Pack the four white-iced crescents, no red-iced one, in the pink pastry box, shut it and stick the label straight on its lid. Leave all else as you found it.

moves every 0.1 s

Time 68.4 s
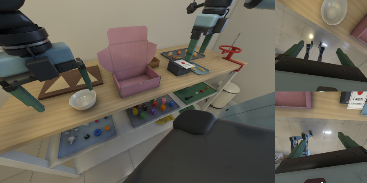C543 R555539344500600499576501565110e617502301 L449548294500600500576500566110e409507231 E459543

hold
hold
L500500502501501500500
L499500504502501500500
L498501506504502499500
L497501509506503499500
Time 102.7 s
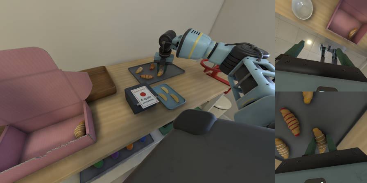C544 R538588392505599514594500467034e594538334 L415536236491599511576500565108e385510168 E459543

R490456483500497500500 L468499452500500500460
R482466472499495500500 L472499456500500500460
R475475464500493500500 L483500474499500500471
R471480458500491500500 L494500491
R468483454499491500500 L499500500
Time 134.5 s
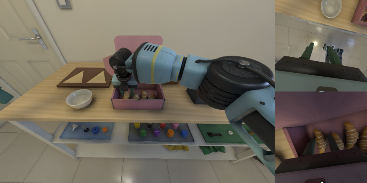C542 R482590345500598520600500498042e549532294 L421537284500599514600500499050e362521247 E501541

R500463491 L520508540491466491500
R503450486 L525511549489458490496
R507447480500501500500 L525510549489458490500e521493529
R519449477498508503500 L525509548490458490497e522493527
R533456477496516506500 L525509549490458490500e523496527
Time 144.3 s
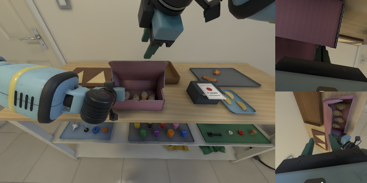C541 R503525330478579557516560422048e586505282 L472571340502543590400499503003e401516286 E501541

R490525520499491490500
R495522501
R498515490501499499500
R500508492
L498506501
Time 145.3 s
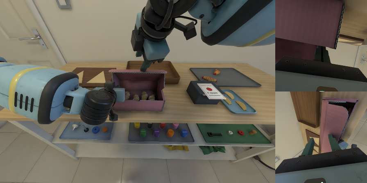C541 R500536331481582555527558423047e584509285 L472571340502542591400499503003e401517286 E501541

R500520491
R500520494
R500520497
R500520500
R500518502
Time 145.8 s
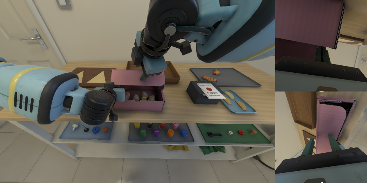C541 R500546329481582554528557423048e586513287 L472571340503542591400499504003e401517286 E501541

hold
R500502500
R500492498
R500485498 L497506502498500501509
R500488499
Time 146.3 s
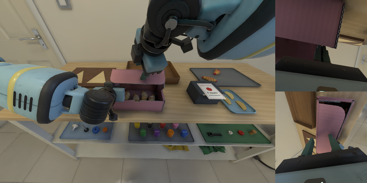C541 R500543328481582553528557422048e585512287 L472571340504542591400500504010e400517286 E501541

hold
hold
L497506502498499501505
L497504502
L496502498
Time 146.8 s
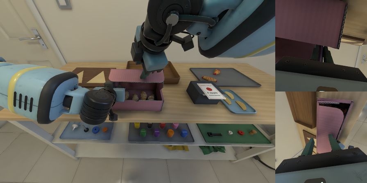C541 R500543328481582553528557422048e585511286 L472571340503542591400499504016e401516286 E501541

L496499481e499493497
L497498462e501491497
L499496459e503492498
L495496470498500500500
L476494487492500499500
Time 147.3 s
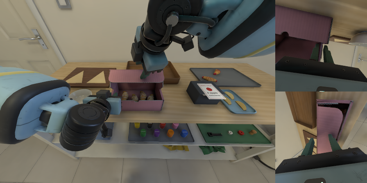C542 R500543328481582553528557422048e585512286 L470569324503545589400499504016e400513284 E501541

R500500501 L458490501485501498500
L463484511478502497500e442500458
L479477518474503495500e464507472
L490475524472504494507e483513490
L495480532474504495500e501515508
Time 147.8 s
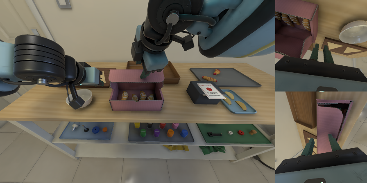C541 R500542328481582553528557422048e585511286 L456560331511574566401508507017e378516269 E501541

L499485539477504496515
L504491542480503496500
L506493542482503496500
L510498541484502497504
L519501539486502498500
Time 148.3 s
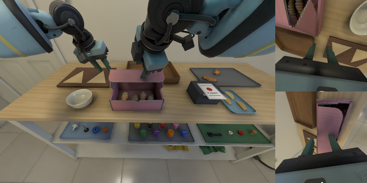C542 R500542328481582553528557422048e585511286 L459554354521593531402519508036e393518282 E501541

L530506534489501498500
L543512527493501498500
L550518521495500499500
L553520518496500500500
L548524513497500500500
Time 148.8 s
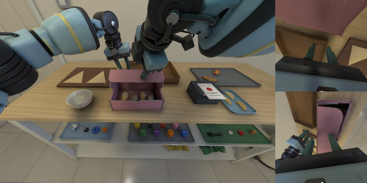C542 R500542328481582553528557422048e585511286 L483562367524595518403523507036e424522295 E501541

L537532504
L526538497
L518537492
L512529491e495509501
Re500497499 L505515494e496502501
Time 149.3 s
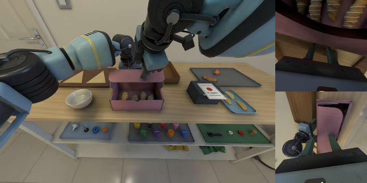C542 R500542328481582553528557422048e585511286 L495579364524596518403523507036e432530297 E501541

hold
hold
hold
hold
hold
L500500501
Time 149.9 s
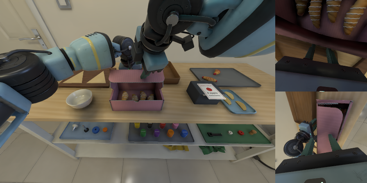C542 R500543328481582553528557422048e585511286 L495579364524595518403523507036e431530297 E501541

L499500501
hold
hold
hold
R497506495500498500500 L498498493501498500500
R494512490501497501500 L495496487502497499500
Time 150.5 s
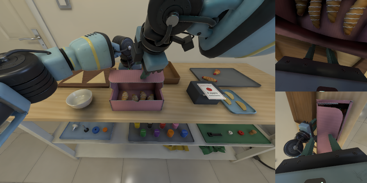C542 R500543327481582553529557423048e585511286 L494579363524595519403523506036e429530297 E501541

R495516494 L496496490
R498517502 L498499496500499500500
R500517507
R500516509
R500514511
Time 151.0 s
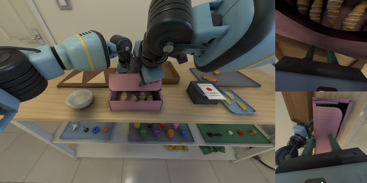C542 R498551327479582553529557424048e586515287 L493578361524595520403523504036e425528296 E501541

R500513512
R500515508
R500518504
R501519501
R501519500
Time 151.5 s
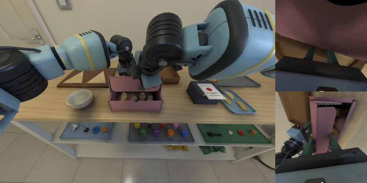C541 R498559330479582554529558424050e586520289 L493578361524595520403523504036e425528296 E501541

R501519499
R501519499
R501517498
R501514498498500498500
R501510498493500496500e495497501
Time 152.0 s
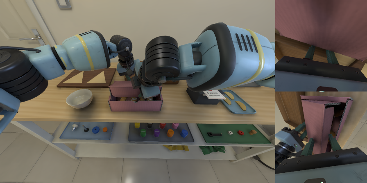C541 R498566328479582553529557423050e587523290 L493578361524595520403523504036e425528296 E501541

R501508498488500495500
R500506498485501494500
R500507498484500493516
R501506495484500493500
R503506492485500494521 L500499501500500500497
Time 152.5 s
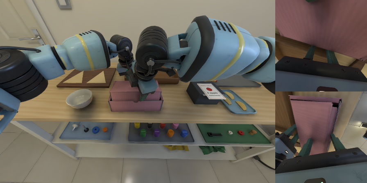C542 R498569325488594531534533412066e580522291 L493578361524595520403523504036e425528296 E501541

R503508491490500496500 L499491505
R503512492 L495480509500500500497
R502514494 L484469507500499500497
R502514497 L474463503
R501513499 L468459500500500500497
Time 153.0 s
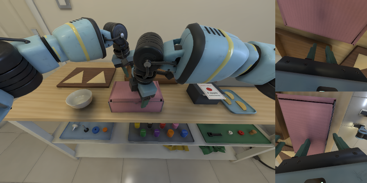C542 R499573322491597523535525410076e580524292 L489568363523595520403523503030e424523295 E501541

R500512499 L470462499
L482476499500500500497
R500504500
L500501500499500500497
hold
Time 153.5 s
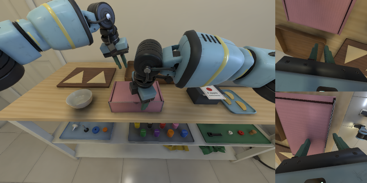C542 R499577322491597523535525410076e580526292 L479556363524595520403523504021e419519293 E501541

L500500500500500500497
L500500500
L500500501500500500497
hold
L500501500500500500497
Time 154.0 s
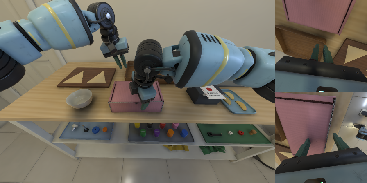C542 R499577322491597523535525410076e580526292 L479556363524595520403523504015e420519293 E501541

hold
L499500500500500500497
hold
L500500500500500500497
hold
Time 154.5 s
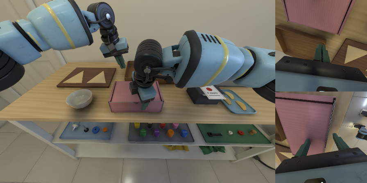C542 R499577322491597523535525410076e580526292 L479556363524595520403523504001e419519293 E501541

hold
R501504500
R501506500
hold
R500506500
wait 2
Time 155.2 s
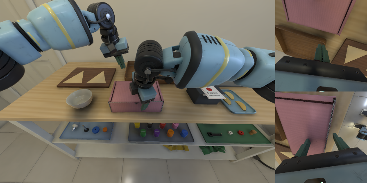C541 R499577322491597524535526410076e580526292 L479556363524595520403523504001e419519293 E501541

R501488497 L493500491497500500500
R503471495498500500497 L487499480494500500500
R510463500503502501500 L484497474493500499500
R522469505509505501497 L485497473493500499500
R537478514515508502497e535487484 L485498474493500500500
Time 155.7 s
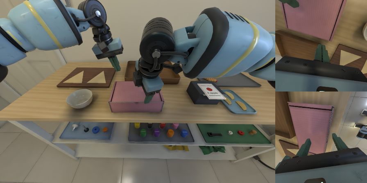C542 R503566321491596527533529410072e585520289 L474555354524596513403524502001e410519290 E501541

R548484520520510503497e545494480 L486499475493500500500
R553486522522511504497e548498476 L485499475493500499500
R553485522522510504497e546503475 L486498476493500499500e483497492
R553485522522510503497e544509474 L491499485495500500500
R554485522523511503497e540510473 L497500494
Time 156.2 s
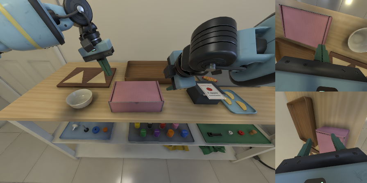C541 R531556334494576565512565425064e609520277 L466554341525597501403525499001e401518286 E501541

R554486522523511504497
R550485519521510504497 L500500501
R532491511513507502497
R511497504505503500497
R500500501501500500497
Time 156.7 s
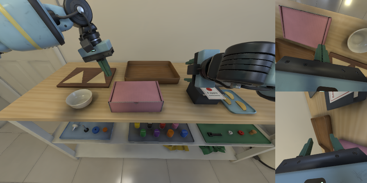C542 R551551341501554584499584446057e622526267 L466554341525597500403525499001e401518286 E501541

R499500500500500500497
R500500500499500500497
R500500500499500500497
R500500500500500500497
R500500500500500500497
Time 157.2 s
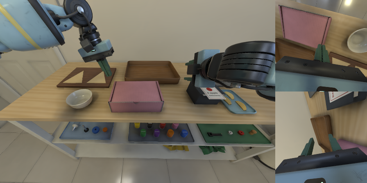C542 R551551341501554584499584446049e622526267 L466554341525597500403525499001e401518286 E501541

R500500500500500500497
R500500500500500500497
R500500500500500500497
R500500500500500500497
R500500500500500500497
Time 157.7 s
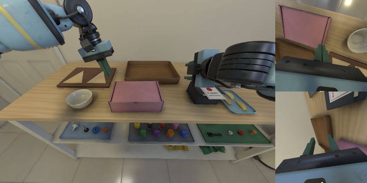C542 R551551341501554584499584446042e622526267 L466554341525597500403525499001e401518286 E501541

R500500500500500500497
R500500500500500500497
R500500500500500500497
R500500500500500500497
R500500500500500500497
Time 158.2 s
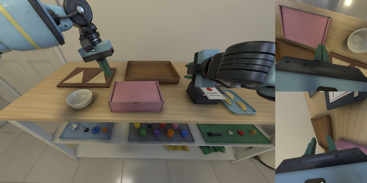C542 R551551341501554584499584446034e622526267 L466554341525597500403525499001e401518286 E501541

R500500500500500500497
R500500500500500500497
R500500500500500500497
R500500500500500500497 B500501496
R500500500500500500497 B500504483
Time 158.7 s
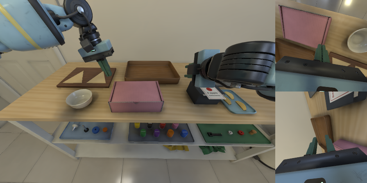C542 R551551341501554584499584446027e622526267 L466554341525597500403525499001e401518286 E501541

B499509466
B498514450
B498517442
B498517441
B498514450
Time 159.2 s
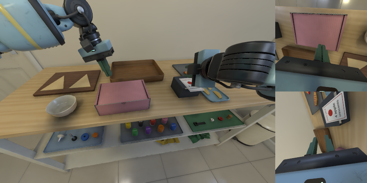C541 R551551341501554584499584446025e622526267 L466554341525597500403525499001e401518286 E501541

B499510465
B500504484
L500500500
hold
hold
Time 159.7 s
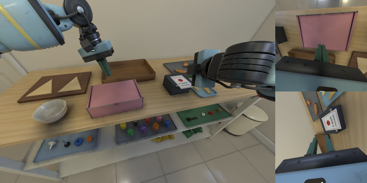C542 R551551341501554584499584446025e622526267 L466554340525597500403525499001e401518286 E501541

hold
hold
hold
R513511484503492500500
R526521470506484500500
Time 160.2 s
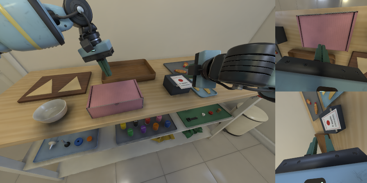C542 R553553339497553585501585447025e626528263 L466554340525597500403525499001e401518286 E501541

R530528469506482501500
R524530479505485501500
R513533497503491500500
R506532511
R502522513
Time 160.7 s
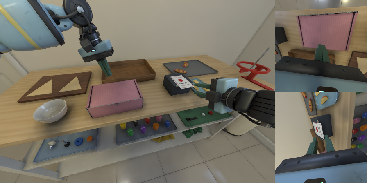C542 R563568333479546586511589455025e639541242 L466554340525597500403525499001e401518286 E501541

R501511507
hold
R500501500
hold
hold
R498504512500500500496e497497509
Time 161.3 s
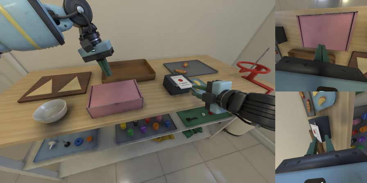C542 R563572334479546586511589455025e639542243 L466554340525597500403525499001e401518286 E501541

R496508523
R494509527
R495506523500501500497
R497499513
R499493504500500500497
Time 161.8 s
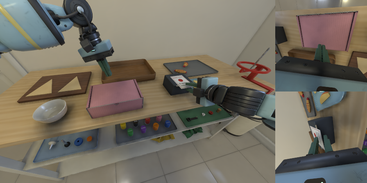C542 R561574345479546586511589455018e634542252 L466554340525597500403525499001e401518286 E501541

R500490500
R501491499500500500497
hold
R500499500500500500497
hold
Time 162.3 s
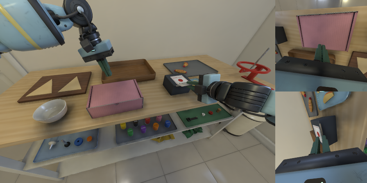C542 R561571345479546586511589455009e635541252 L466554340525597500403525499001e401518286 E501541

R500500500500500500497
hold
R500500500500500500497
hold
hold
